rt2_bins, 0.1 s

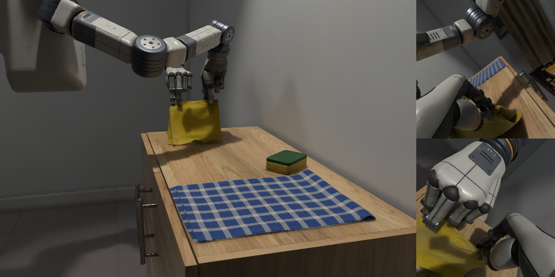R 475 -115 118, 0 -17 -99, 1 99 -17, 0, tips 15 37 125, 23 50 126, 6 50 125, -10 42 56, -22 42 51. L 367 -113 119, -2 -44 -90, 0 90 -44, 0, tips 14 -39 125, 24 -50 126, 6 -52 126, -11 -43 56, -22 -41 51. Camera 180 -1264 309, 24 94 -25, 97 -24 0

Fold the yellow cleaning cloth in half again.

0 128 137 117 139 128 128 255 128 128 128 128 128 128 128 128 128 128 128 128 128 128 128 128 136 117 136 128 127 255 128 128 128 128 128 128 128 128 128 128 128 128 128 128 128
